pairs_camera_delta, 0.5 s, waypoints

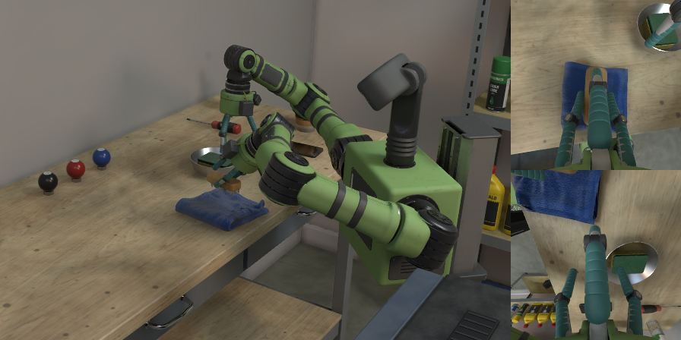R -59 -61 2074, -9 94 32, -100 -9 -3, 82. L -79 14 1948, -56 45 70, 31 -67 68, 42. Camera 894, 4 -92 -40

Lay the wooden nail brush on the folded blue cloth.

R: position x=+0 y=+0 z=+0 | L: position x=+0 y=+18 z=+8 rotation rx=-0.1 ry=+0.1 rz=+0.4 grip=-10
